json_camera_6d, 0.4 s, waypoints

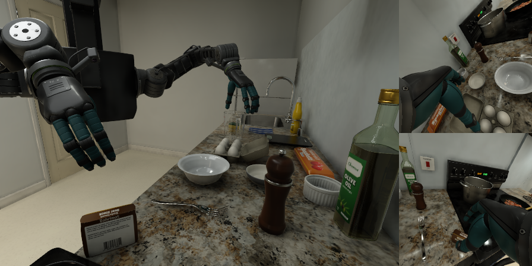R -171 28 334, 30 87 39, 50 20 -84, 55, tips 15 14 125, 21 82 126, 4 86 125, -12 87 122. L 139 -91 676, -2 97 26, -51 -23 83, 96, tips 15 12 123, 21 -106 124, 4 -106 125, -13 -107 122. Base. Camera 293, 2 -97 -26
{"right": {"position": [-0.171, 0.028, 0.334], "rotation": [0.810, -0.451, 0.375, 0.501, 0.201, -0.842], "gripper": 0.055, "thumb": [0.015, 0.014, 0.125], "index": [0.021, 0.082, 0.126], "middle": [0.004, 0.086, 0.125], "ring": [-0.012, 0.087, 0.122]}, "left": {"position": [0.139, -0.091, 0.676], "rotation": [-0.860, 0.111, -0.499, -0.510, -0.233, 0.828], "gripper": 0.096, "thumb": [0.015, 0.012, 0.123], "index": [0.021, -0.106, 0.124], "middle": [0.004, -0.106, 0.125], "ring": [-0.013, -0.107, 0.122]}, "base": [0.000, 0.000, 0.000]}

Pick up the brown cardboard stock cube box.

{"right": {"position": [-0.227, 0.089, 0.287], "rotation": [0.692, -0.679, 0.246, 0.484, 0.183, -0.856], "gripper": 0.062, "thumb": [0.015, 0.008, 0.125], "index": [0.021, 0.085, 0.126], "middle": [0.004, 0.085, 0.125], "ring": [-0.012, 0.086, 0.122]}, "left": {"position": [0.139, -0.091, 0.676], "rotation": [-0.860, 0.112, -0.498, -0.510, -0.234, 0.827], "gripper": 0.096, "thumb": [0.015, 0.012, 0.123], "index": [0.021, -0.106, 0.124], "middle": [0.004, -0.106, 0.125], "ring": [-0.013, -0.107, 0.122]}, "base": [0.000, 0.000, 0.000]}
